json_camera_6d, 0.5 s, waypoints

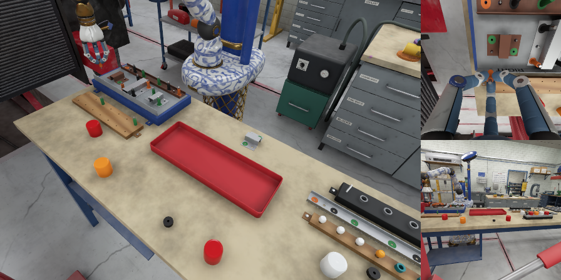R -470 -339 1020, -5 70 72, 40 67 -63, 6, tips 0 -12 146, 9 6 146, -9 5 146. Base. Camera 611, 5 -70 -71
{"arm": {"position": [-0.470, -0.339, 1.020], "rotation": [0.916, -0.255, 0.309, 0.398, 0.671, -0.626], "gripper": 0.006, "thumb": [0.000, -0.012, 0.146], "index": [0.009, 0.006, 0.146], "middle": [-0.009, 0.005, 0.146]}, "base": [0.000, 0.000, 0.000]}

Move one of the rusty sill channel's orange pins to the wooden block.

{"arm": {"position": [-0.522, -0.255, 0.990], "rotation": [0.913, -0.257, 0.317, 0.405, 0.670, -0.623], "gripper": 0.000, "thumb": [0.000, 0.002, 0.138], "index": [-0.006, -0.006, 0.135], "middle": [0.008, -0.006, 0.134]}, "base": [0.000, 0.000, 0.000]}
